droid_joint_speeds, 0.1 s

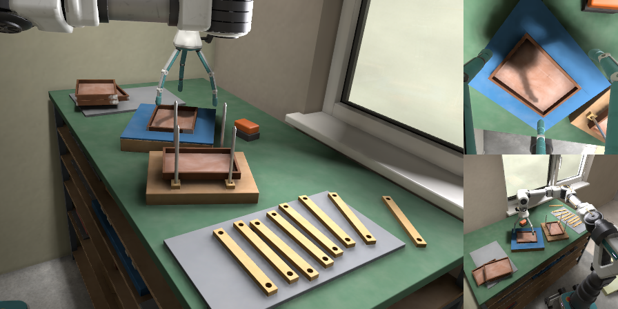R joints 66 91 -64 94 -89 91 -4, 411 -535 915, -3 2 -100, -99 -12 3, 175, tips 0 -95 200, 82 47 200, -81 47 200. Torso joints 323. Base. Camera -722 -491 1290, 88 -16 -44, -14 -99 8

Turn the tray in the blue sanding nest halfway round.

[0.00, -0.03, 0.05, 0.20, -0.07, 0.01, 0.75, 0.00, 0.000, 0.000, 0.000, 0.000, 0.000, 0.000, 0.000, 0.000, 0.000, 0.000, 0.000, 0.000, 0.00]
